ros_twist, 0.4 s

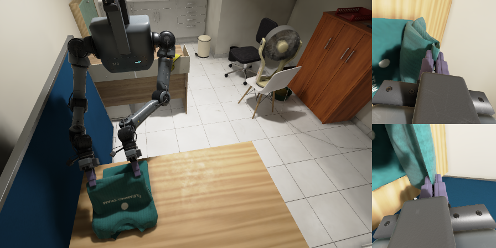R 700 -213 998, 83 16 -54, 54 3 84, 7. L 688 -2 997, 83 17 -54, 54 3 84, 9. Base. Camera 1139 151 1838, -65 13 -75, 19 98 1

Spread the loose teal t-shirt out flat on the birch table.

right_twist: {linear: {x: -0.021, y: -0.001, z: -0.017}, angular: {x: 0.00, y: -0.01, z: 0.00}}
right_gripper: {position: 0.004}
left_twist: {linear: {x: -0.022, y: -0.002, z: -0.017}, angular: {x: -0.01, y: -0.02, z: 0.00}}
left_gripper: {position: 0.005}
cmd_vel: {linear: {x: 0.000, y: 0.000}, angular: {z: 0.000}}
